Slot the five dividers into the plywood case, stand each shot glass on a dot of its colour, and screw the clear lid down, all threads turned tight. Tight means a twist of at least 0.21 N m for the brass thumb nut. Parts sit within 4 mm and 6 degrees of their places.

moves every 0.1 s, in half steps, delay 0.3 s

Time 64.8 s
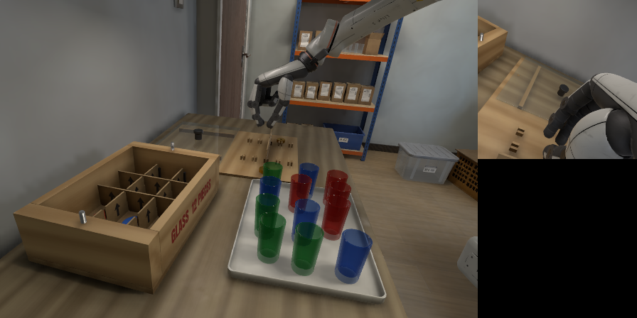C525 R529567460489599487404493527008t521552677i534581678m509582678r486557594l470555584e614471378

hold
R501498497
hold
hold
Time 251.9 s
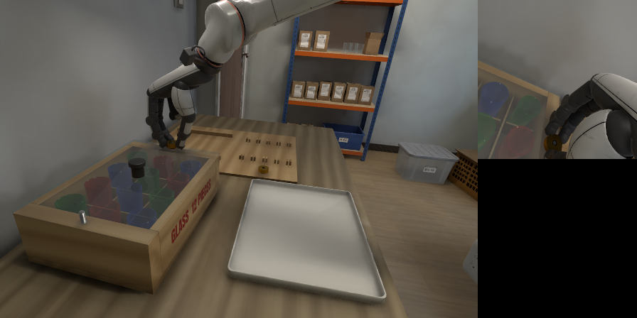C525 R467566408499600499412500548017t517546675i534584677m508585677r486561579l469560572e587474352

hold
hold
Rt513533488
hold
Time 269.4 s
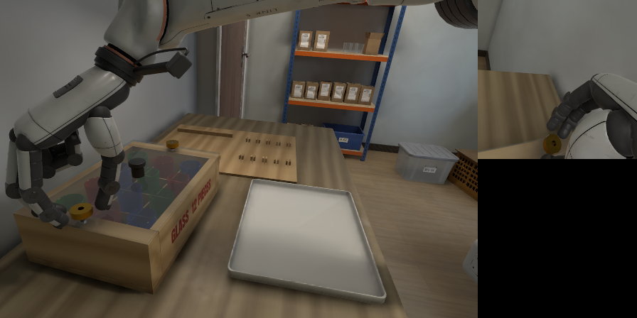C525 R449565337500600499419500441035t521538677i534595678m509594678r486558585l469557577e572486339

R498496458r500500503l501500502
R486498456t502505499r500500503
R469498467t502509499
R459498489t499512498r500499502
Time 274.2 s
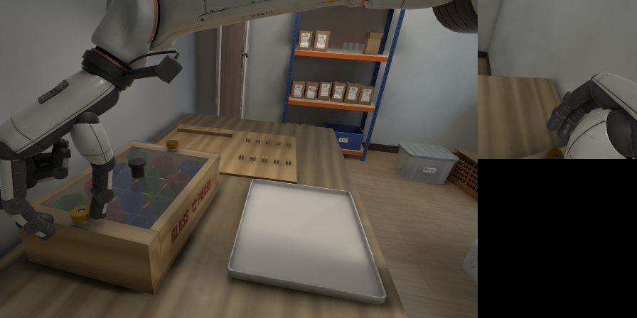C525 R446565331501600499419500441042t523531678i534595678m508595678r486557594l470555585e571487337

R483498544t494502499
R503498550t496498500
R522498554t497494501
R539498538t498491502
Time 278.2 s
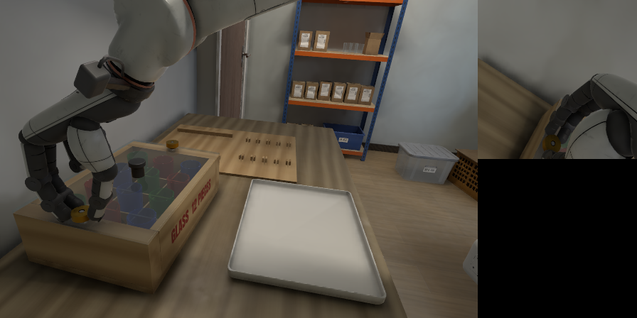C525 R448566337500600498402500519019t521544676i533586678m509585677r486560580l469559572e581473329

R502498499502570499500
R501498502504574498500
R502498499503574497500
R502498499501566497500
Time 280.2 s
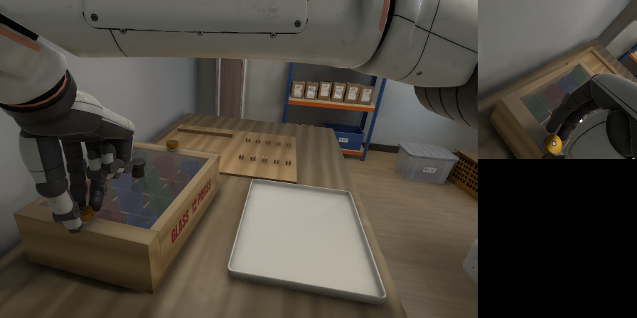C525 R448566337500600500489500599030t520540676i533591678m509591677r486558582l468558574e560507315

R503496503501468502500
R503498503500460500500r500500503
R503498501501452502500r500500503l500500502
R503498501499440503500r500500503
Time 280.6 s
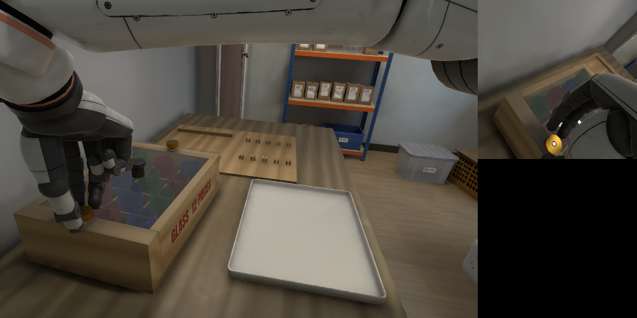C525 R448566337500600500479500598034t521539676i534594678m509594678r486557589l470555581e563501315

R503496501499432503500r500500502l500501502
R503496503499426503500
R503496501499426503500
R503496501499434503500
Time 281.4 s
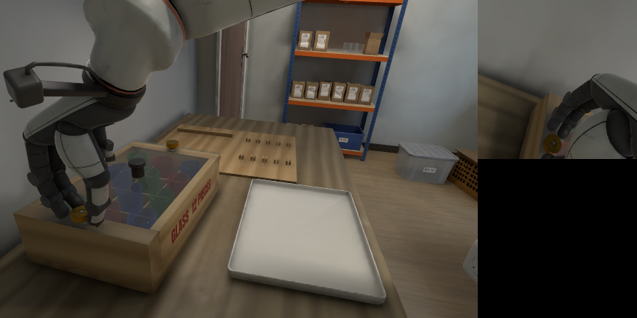C525 R448566337501600501408501540034t521539676i533594678m509594678r486557594l470555585e580474324

R501498502499456503500
R501498502496456502500
R501496502496456502500
R500498500498452501500
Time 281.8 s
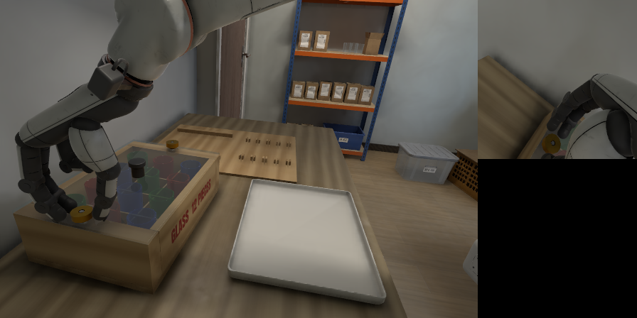C525 R448566337501600501400501510034t521539676i533594678m509594678r486557594l470555585e581474329

R502498499498446501500
R503498501498440501500
R501498502498434501500
R503498501497438499500
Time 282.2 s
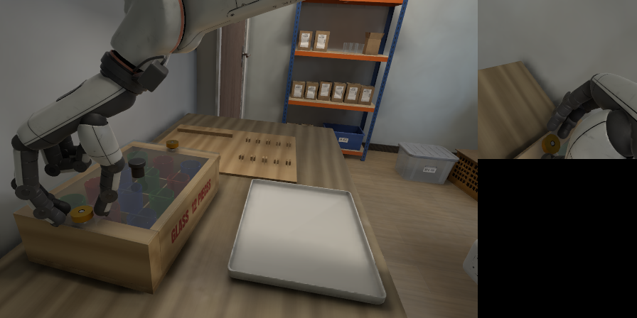C525 R448566337500600501404501471034t521539676i533594678m509594678r486557594l470555585e578477334

R503500501496452500500
R504500500496470500500
hold
R504498498499498498500
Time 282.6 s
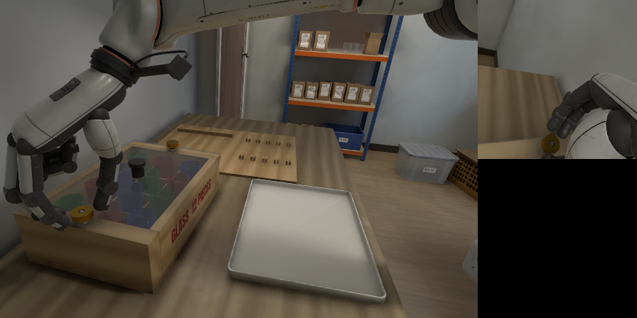C525 R448566337500600501427501431034t521539676i533594678m509594678r486557594l470555585e570489340

hold
Rt501499500i500501500
hold
Rt501503500i500499500m500499500r500500499l500500499
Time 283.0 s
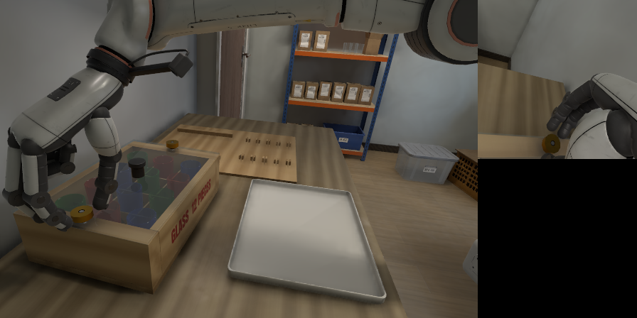C525 R448566337500600500434500425034t521539676i533594678m509594678r486557594l470555585e567495342

Rt500502500m500498500r500500501l501500500
Rt500503500i500497500m500497500
Rt499500500i500501500m500499500r500500501
Rt500506499i500498500m500498499r500500497l500500498
Rt500500501m500499500r500500499l499500500
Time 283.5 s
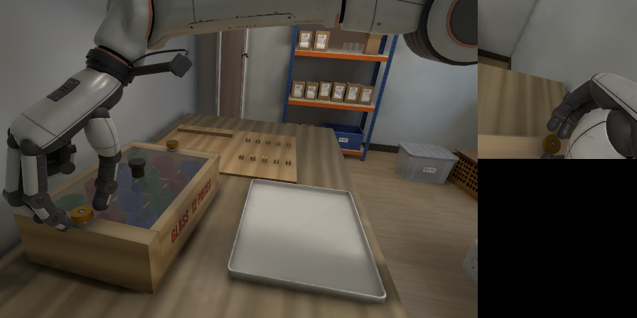C525 R448566337501600500434500425033t522540676i533594678m509594678r486557593l470555584e567496342

Rt500502500i500499500m500499500l500501500
Rt501506498i500498499m500497499r500500497l500501498
R500498500t501514496i499494499m500493498r500500496l501501496
Rt501510498i499495500m500495499r500500496
Rt501511497i499496499m500496499r500500496l501501497
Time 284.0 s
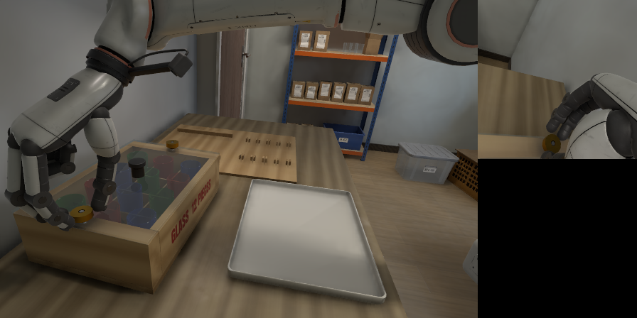C525 R448566337501600500434500425027t521543676i533592678m509591677r486557593l470556584e567496342

R501496497t501511497r500501496l501501497
Rt501513497i500495499m500496499r500501496l501501497
R501496497500508500500r500501496l500501497
R501496497500522500500r500501496l500501497
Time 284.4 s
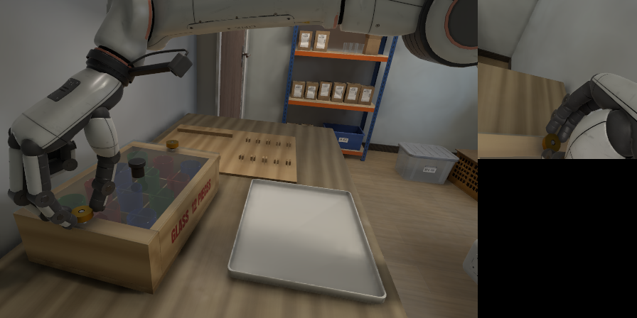C525 R448566337501600500434500425021t522545676i533589677m509587676r486557587l470557579e567496342

R501498497501540502500r499501496l500501497
R501498497501554502500l500501497
R501498497501558502500r499502498
R501498497501556502500r500502498
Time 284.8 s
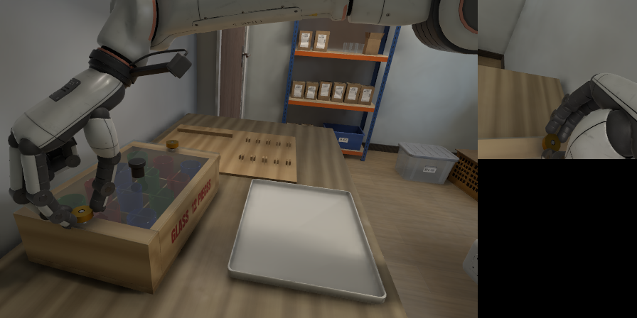C525 R448566337501600500425501433020t521545676i534588677m509586677r486559583l470559575e568493341

R501498497501546502500
R499498498503534501500i499497499r500501499
R499498498503520501500t501506498i500498499m500498499
Rt500501500i500501500m500501500r500499500
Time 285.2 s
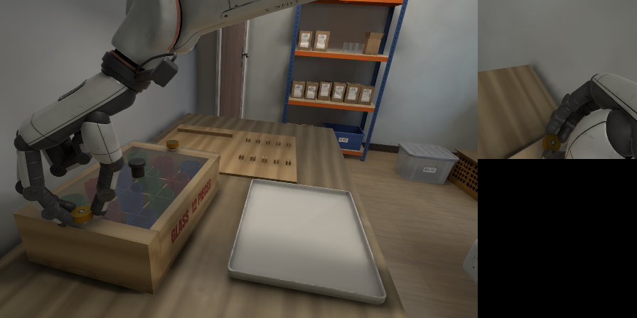C525 R449566337501600499405500469020t521545676i534588677m509586677r486560580l469559573e577479336

Rt500499500
Rt500499500i500502500m500502500
Rt500499500i500503500m500503500
Rt501499500m500503500
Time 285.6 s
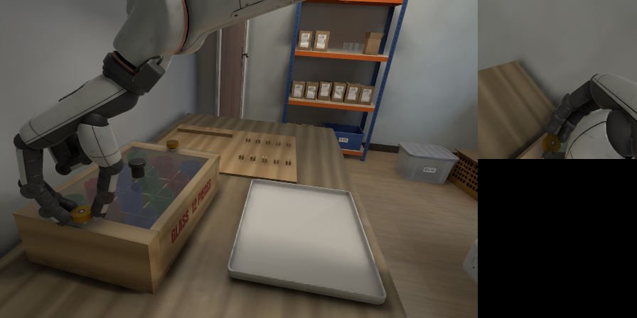C525 R448566337500600499402500481022t521544676i534588677m509587677r486560580l469559572e579476334

hold
Ri500499500m500500501
R502498499500496500500t501498499i500501500m500502500
R502498499500488500500
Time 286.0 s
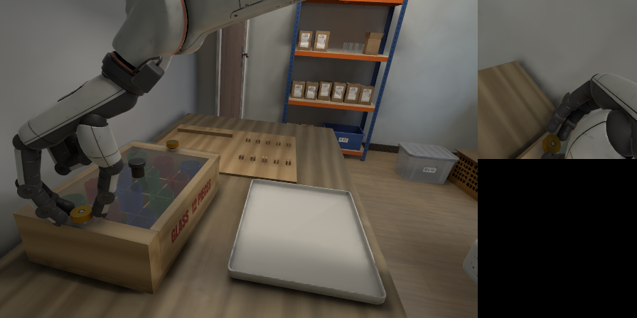C525 R448566337500600500402500481028t521541676i534591677m509590677r486560580l469559572e579476333

R503498501500474500500
R501496502500458500500t500499500i500502500m500502500r500498503l500498504
R501498502498446501500t500499501m500502501r500498509
R503498501498438501500i500502501m500502501r500499507l501497508
R503500501498444501500r500499504
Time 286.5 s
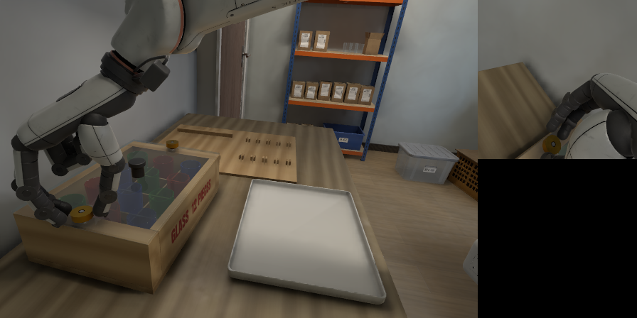C525 R448566337500600500404500471031t522540675i534592677m509592677r486560580l469559572e578478335

R503498501497456499500r500500503l500500504
R503500501497472499500m500501500r500500503l500500503
Rr500500503
R504498500499498498500r500500503l501500502
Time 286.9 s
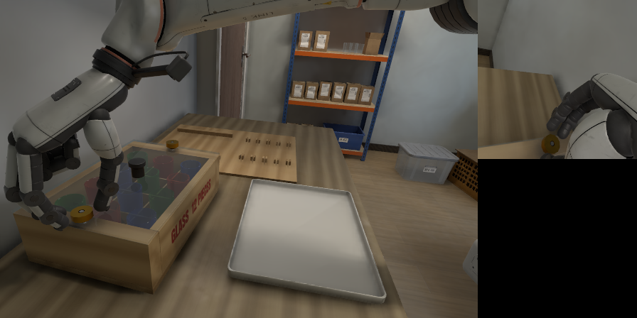C525 R448566337500600501425500434034t521539676i534595678m509594678r486557588l470556580e570489340

Rr500500503l501500502
Ri500498500
Rt500501500
R503500501t501510498i499494499m499496499r500500499l500500498
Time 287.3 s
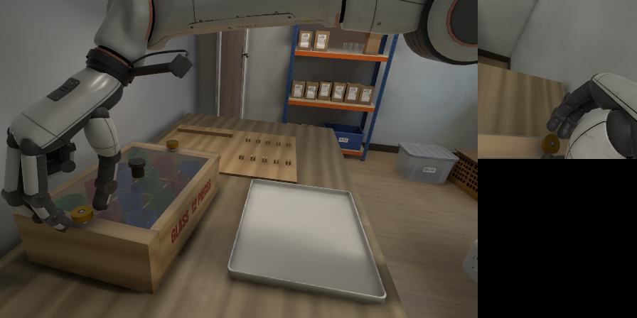C525 R448566337500600500434500425035t521539676i534595678m509595678r486557591l469556583e567496342

Rt500502500i500496499m500498500r500500501l500499500
R503500501t500503501i500495500m500496501
Rt499496501i501496501m500497501
Ri500496500m500495500
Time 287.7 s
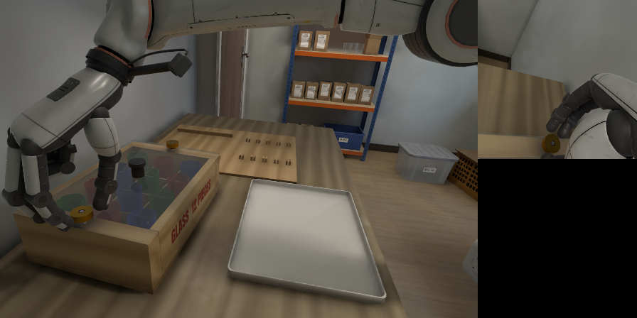C525 R448566337501600500434500425031t522541676i533592678m509594677r486557593l470556584e567496342

Ri500501500m500494500
Rm500495500
Rm500495500
Rt501513497i499492498m500495497r500500498l500501499
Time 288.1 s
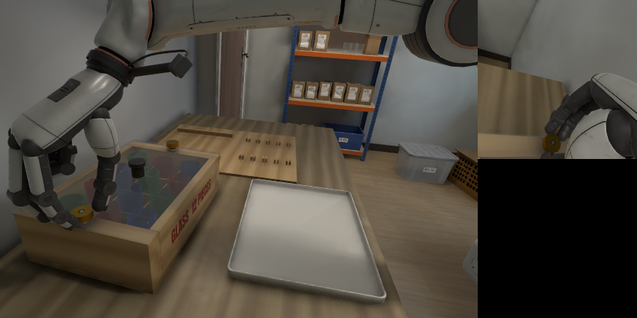C525 R448566337501600500434500425027t521540677i534587679m509589678r486557594l470555585e567496342

Rt502527492i498485495m499489494r500500496l501501497
Rt504537486i497481493m499483491r500500496l501501496
Rt503531489i497484494m499485493r500500496l501501496
Rt503523493i498487496m499489495r500500496l501501496
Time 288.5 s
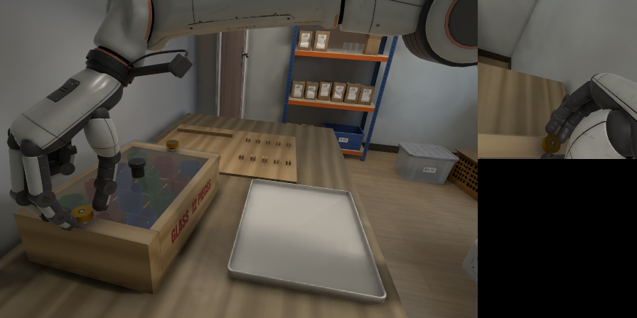C525 R448566337501600500434500425023t521542676i534588678m509586679r486557594l470555584e567496342

R504496500500510500500r500500496l501501497
R504496500500524500500t503524493i498486496m499488495r500501496l500501497
R503498501500540500500t504527491i497484495m500486494r499501496l500501497
R503498501500556500500t504531489i497482494m500485493r499501496l500501497
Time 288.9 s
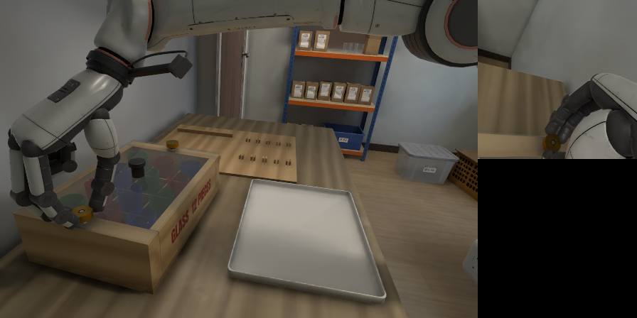C525 R448566337501600500434500425019t521545676i534586678m509585677r486557588l470557579e567496342

R504498500501562502500t505533487i496481493m499484492r499501496l500501497
R504498498503558501500l500501497
R502498499503552501500t505533488r500502498l500501498
R502498499503548501500r500502498
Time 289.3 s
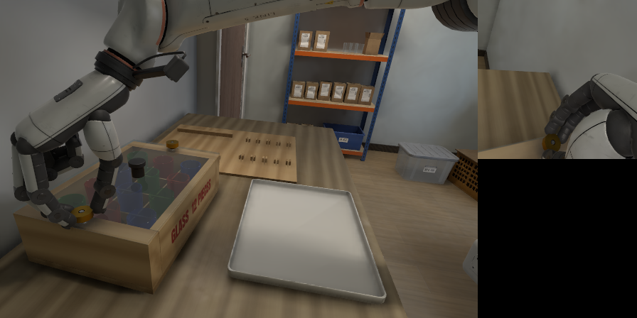C525 R448566337501600499415500447019t521545676i534586678m509585677r486558583l470558575e573485339

R502498499503540501500
R502498499503528501500
R502498499503516501500
R502498499
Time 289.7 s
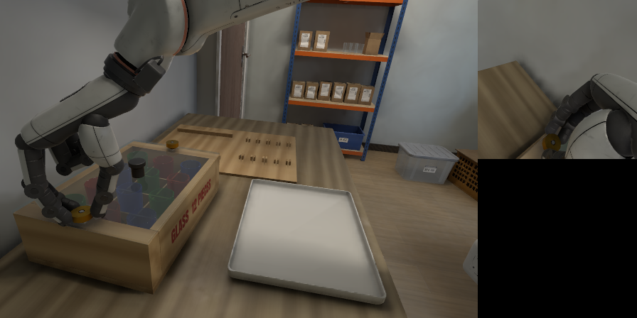C525 R448566337500600498402500481018t521545676i533586678m508584677r486559580l469559573e580476333

hold
hold
R503498501502516499500
R503498501500534500500m500485494r500501499
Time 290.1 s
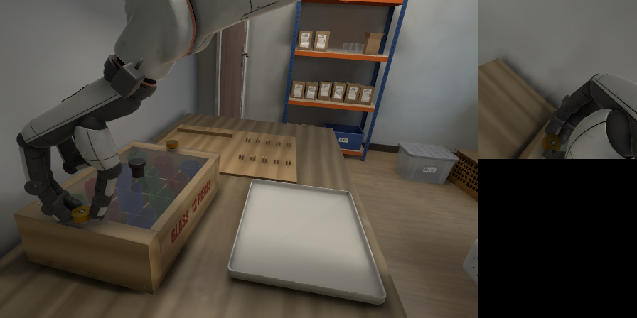C525 R448566337500600499400500500018t521545676i533586678m508584677r486560580l469559572e581474331

R503498501500540500500
R503498501502536499500
R502498499502522499500
hold
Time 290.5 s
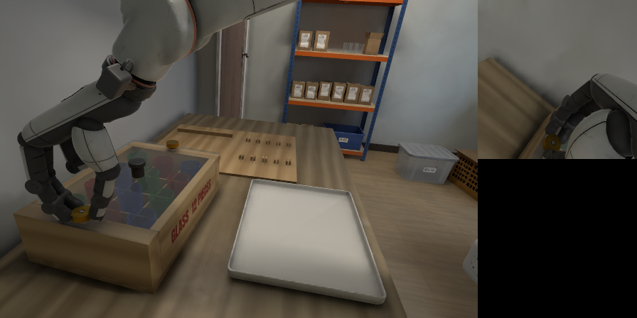C525 R448566337500600499401500512018t521545676i533586678m508584677r486560580l469559572e582473329

R501498502502502499500
hold
hold
R503500501500516500500
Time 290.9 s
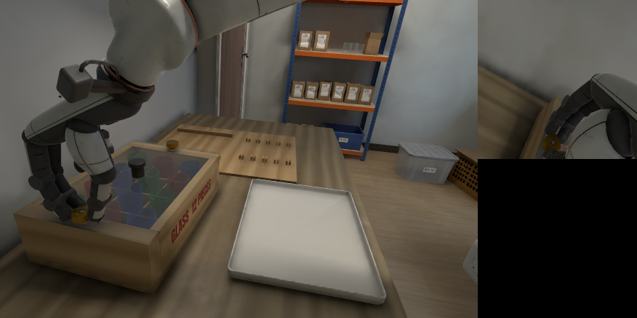C525 R449566337499600499404500529018t520545676i533586678m509585678r486561579l469559572e582473327

R503500501500534500500
R502500499500540500500
R503500501502536499500
R503500501501524497500
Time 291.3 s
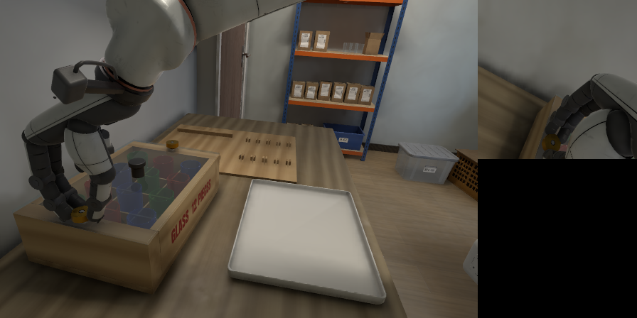C525 R448566337499600499406500534018t520545676i533586678m509585678r486561579l469559572e581473326

hold
Rt509534487m499484492
hold
R503500503500502500500
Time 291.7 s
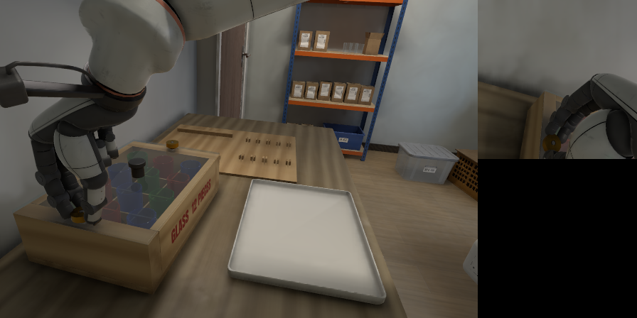C525 R448566337499600499417500555019t518545676i533585678m509585678r486561579l469559572e580475323

R503500501500516500500
R503500501500530500500
R503500501500524500500
hold
Rt511534487m498482492
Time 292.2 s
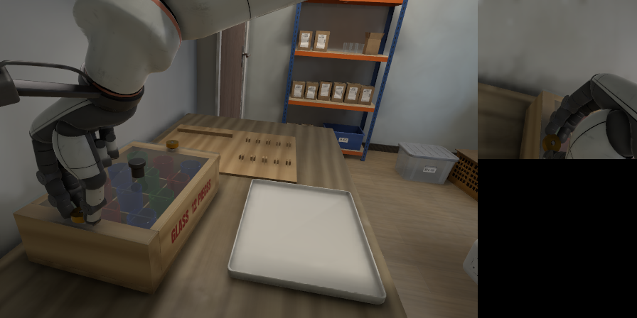C525 R448566337499600499420500559019t519545676i533585678m510585678r486561579l469559572e579475323

hold
R503500503499504498500
R503500503499518498500
R503500501500530500500
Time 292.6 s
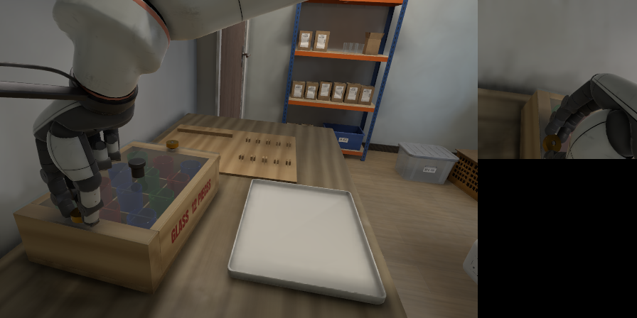C525 R448566337499600500426500567019t518545676i533584678m509586678r486561579l469559572e578477321

R503500501500522500500t512534487
hold
hold
R503500501501518497500t514534487
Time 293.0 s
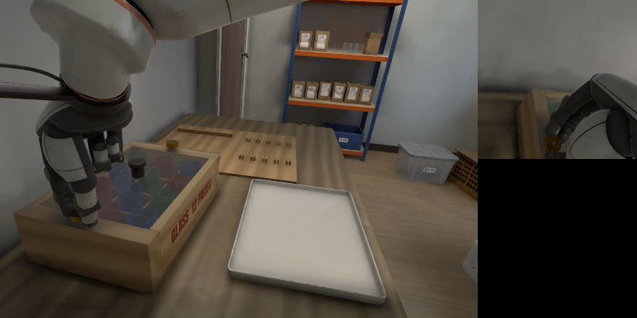C525 R448566337499600499434500575018t517545676i534584678m508586678r486561579l469559572e576479320

R503500501499532498500
R503500501500524500500t514534487i496481493m500485493
hold
hold
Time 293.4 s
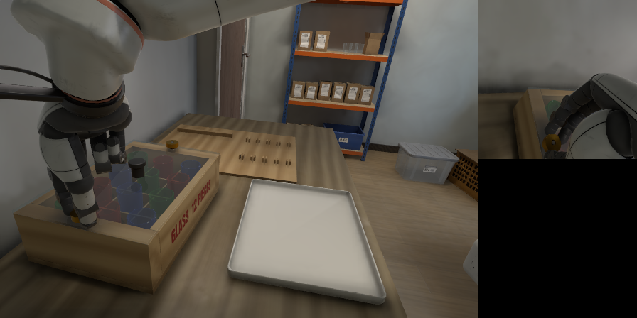C525 R448566337499600500443500582017t520546676i534584678m508584677r486561579l469559572e574481319

Rt507525491i497487495m500488495
Rt502509498i499495499m500496499
Rt500499500i500501500m499500500
R503500501t500499500i500501500m500501500
Rt500499500i499502500m500502500
Rt500499500i499502500m500502500
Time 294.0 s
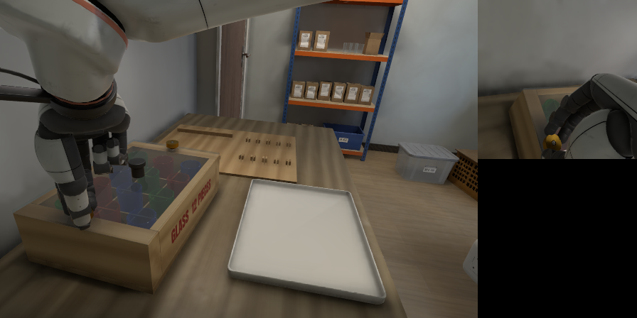C525 R448566337499600500449500586018t522545676i534584678m509585678r486561579l469559572e572484318

Rt500495500i499507500m500507500r500499502l500499502
Rt500491500i500511500m500511500l500500504
Rt500494501i500511500m501511500r500497509l501497507
Rt500498501i500509500m501509500r500498506l501498504
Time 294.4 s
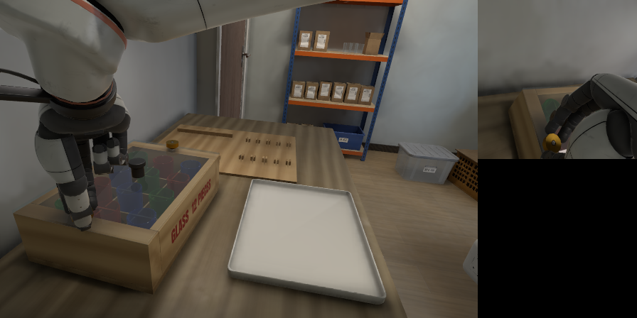C525 R448566337499600500449500586023t522542676i534587678m508587678r486561579l469559572e572484318

Rt500501500l501498507
Rr500498504l501499506
Rm501500500r500498504l501498504
Ri500499500m500499500r500499504l501500502
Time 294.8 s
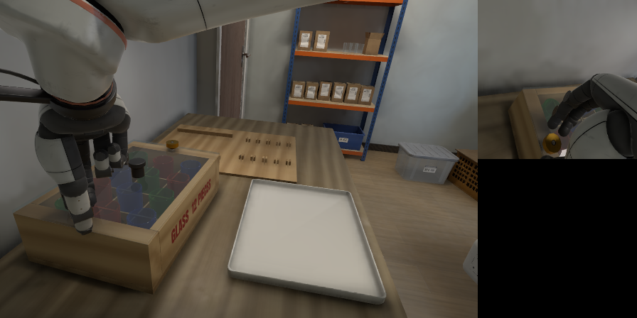C525 R448566337500600500449500586042t521536677i534598678m509599678r486558587l469557579e572484318

Ri500498500m500498500l500500501
Ri500497500m500498500r500501502
Ri500497500m500497500r500501502
R503498501500498500500i500497500
R501494502500486500500
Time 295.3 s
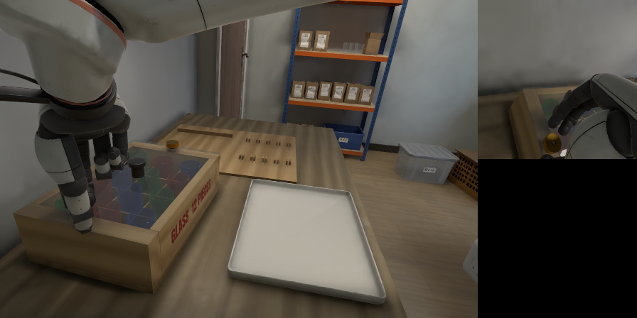C525 R448566337500600500449500586041t522537676i533599678m509599677r486556592l470556585e572484318

R501492502500470500500
R502492504500446500500
R502494504498426501500
R502494504499426503500
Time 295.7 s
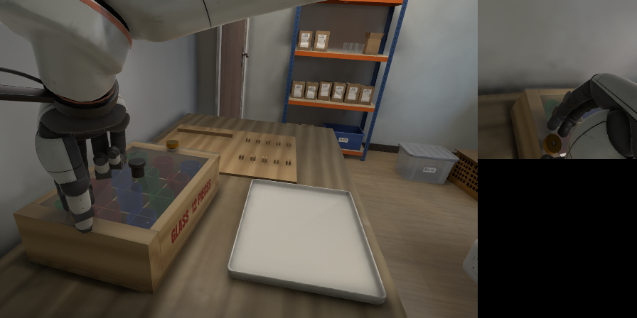C525 R448566337500600500443500582038t522537676i533596678m509597677r486557593l469555585e573483319

R502496504499436503500
R503496501497444503500
R501496502497450503500
R502494504497456503500
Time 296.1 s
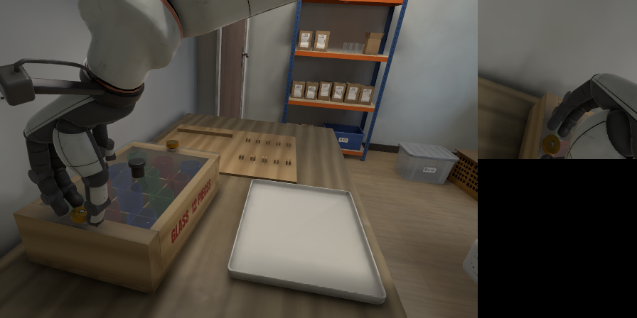C525 R448566337501600501410501543038t522537676i533596678m509597677r486557593l469555585e580475324

R502496504498460501500
R501496502498464501500
R502498499496472502500m500499500
R502498499496486502500t500501500
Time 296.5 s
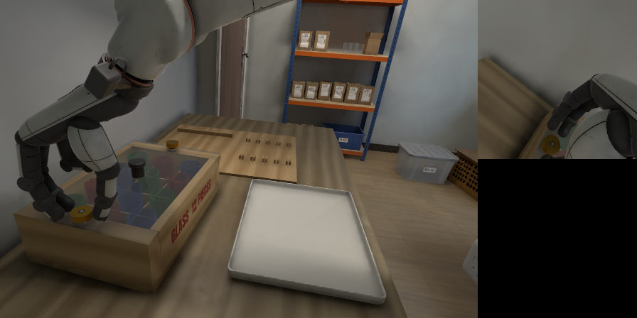C525 R448565337500600501400500508038t522537676i533596678m509597677r486557593l469555585e581473329

R503500501498496501500t500509498i500496499m499496499r499500498l501500498
Rt499500500i500501500m500501500r499500500l501500500
Rt500508498i500496499m500496499r500500499l501500498
Rt501515497i499493499m500493498r500501496l501500496
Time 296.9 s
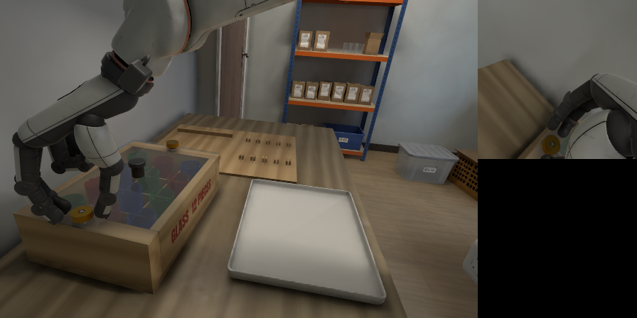C525 R448566337500600500400500491037t522537676i533596678m509596677r486557593l469555585e580475332

Rt502519495i499491498m499491497r500500496
Rt500494501i500503501m500502501r500500503l500500502
R500498500t500497501i501505501m500504502
R500500500t501508499i500499500m500499501r500501501l500500501
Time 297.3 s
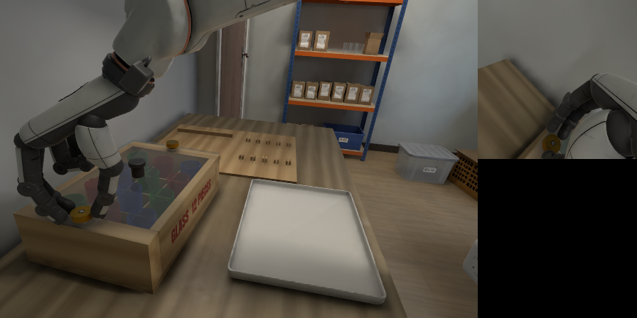C525 R448566337500600499400500491024t521544675i533589676m509590676r486557590l470556581e580475332

Rt502523494i499489498m500490497r500500496l501501497
Rt503534488i498484495m499485494r500500496
Rr500500496l501501496
Rt503533488i498486496m499487495r500500496l501501497
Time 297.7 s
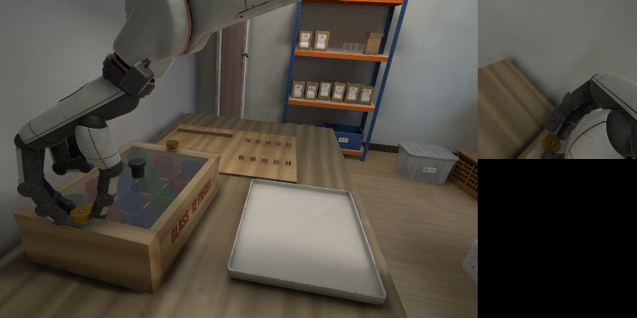C525 R448566337500600499400500491025t522544676i533590677m509590677r486557592l470556583e580475332

R500496500500514500500r500500496l500501497
R500496500500530500500r500501496l500501497
R500498500501538502500r500501496l500501497
R500498500503538501500
